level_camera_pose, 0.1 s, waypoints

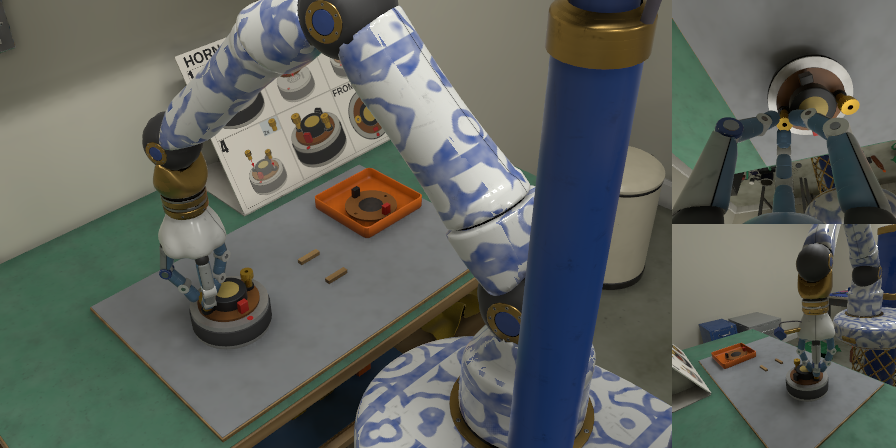R -229 745 872, 0 100 0, 99 -1 -10, 13, tips 0 -14 146, 13 7 146, -13 7 147. Base. Camera 834, -3 59 81, 100 5 0
R443686468500600500599499490013t500500500i500500500m500500500 B500500500

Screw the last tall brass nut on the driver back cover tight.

R443686468500600500599500490001t500504499i495497498m505497498
